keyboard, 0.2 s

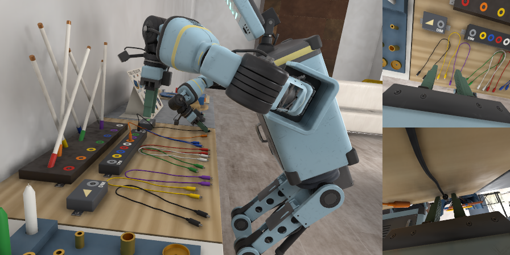R 110 406 1422, 77 64 5, -7 0 100, 26. L -100 176 757, -9 100 0, 7 1 100, 42. Base. Camera 421, 2 27 96, 100 -9 0

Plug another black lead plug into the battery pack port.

R> f1 x25
